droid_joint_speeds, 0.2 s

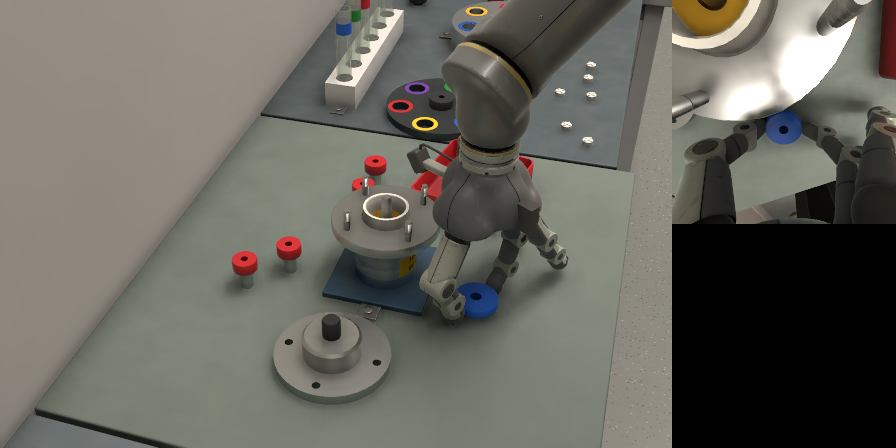R joints -14 14 -26 133 0 41 89, 433 -71 24, 0 0 -100, -50 -87 0, 46, tips 0 -36 175, 30 113 167, 0 33 177, -30 112 168. Torso joints 665. Camera 325 706 711, 26 -75 -61, -95 -31 -2

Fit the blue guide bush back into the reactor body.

[-0.05, -0.22, -0.04, -0.06, -0.28, 0.30, -0.12, 0.79, 0.000, 0.008, 0.004, 0.000, -0.018, 0.012, 0.000, -0.007, 0.002, 0.000, -0.015, 0.011, 0.000]
